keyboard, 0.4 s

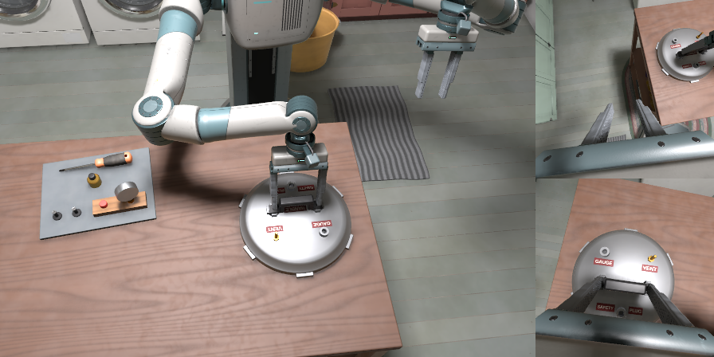R 101 1028 581, 3 95 -31, -99 -1 -12, 104. L 442 864 813, -3 93 -36, -100 -5 -7, 52. Base. Camera 1109, 2 85 53, 100 -3 0

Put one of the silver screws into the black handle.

R> a26 r58 s1 q4 j2
